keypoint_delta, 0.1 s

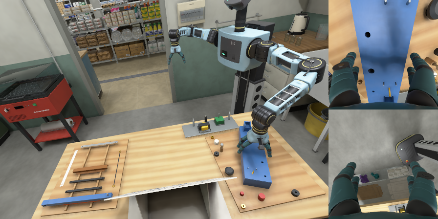R 32 531 1365, 0 100 0, 99 0 -12, 112, tips 19 -66 131, 19 66 131, -19 66 131, -19 -66 131. L 341 701 528, 0 100 0, -96 0 27, 112, tips 18 66 131, 19 -66 131, -19 -66 131, -19 66 131. Base. Camera 770, -9 60 80, 99 14 0

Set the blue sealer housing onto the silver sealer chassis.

R500500500i500500500 L500515500499500500499501500i500500500m500500500r500500500 B500500500
